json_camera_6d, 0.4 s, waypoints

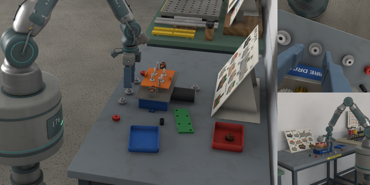R -36 -54 2016, -1 85 52, 20 -51 84, 46. Base. Camera 941, 2 -89 -46
{"arm": {"position": [-0.036, -0.054, 2.016], "rotation": [-0.980, -0.110, 0.164, 0.197, -0.510, 0.837], "gripper": 0.046}, "base": [0.000, 0.000, 0.000]}

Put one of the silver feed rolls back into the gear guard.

{"arm": {"position": [-0.037, -0.051, 2.018], "rotation": [-0.980, -0.109, 0.169, 0.201, -0.513, 0.835], "gripper": 0.046}, "base": [0.000, -0.001, 0.000]}
